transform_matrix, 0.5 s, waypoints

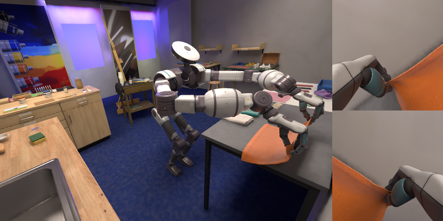R 995 -212 929, 24 -9 -97, 97 1 24, 0, tips 20 47 154, 31 62 155, 4 60 154. L 993 175 930, 24 13 -96, -97 0 -24, 0, tips 23 -47 153, 32 -64 155, 5 -57 153. Base. Camera 1071 -965 1407, -72 56 -41, 64 76 -8
right matrix: 0.009 0.970 0.242 0.995 0.996 0.013 -0.087 -0.212 -0.088 0.242 -0.966 0.929; gripper: 0.000; thumb: 0.020 0.047 0.154; index: 0.031 0.062 0.155; middle: 0.004 0.060 0.154
left matrix: 0.034 -0.971 0.239 0.993 -0.992 -0.003 0.128 0.175 -0.124 -0.241 -0.963 0.930; gripper: 0.000; thumb: 0.023 -0.047 0.153; index: 0.032 -0.064 0.155; middle: 0.005 -0.057 0.153
base: 0.000 0.000 0.000

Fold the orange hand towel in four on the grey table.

right matrix: 0.000 0.961 0.277 0.941 0.998 0.017 -0.058 -0.217 -0.060 0.277 -0.959 0.937; thumb: 0.025 0.080 0.140; index: 0.028 0.041 0.145; middle: 0.007 0.050 0.149
left matrix: 0.028 -0.962 0.270 0.932 -0.996 -0.003 0.093 0.170 -0.088 -0.272 -0.958 0.938; thumb: 0.025 -0.076 0.141; index: 0.029 -0.044 0.146; middle: 0.007 -0.051 0.149
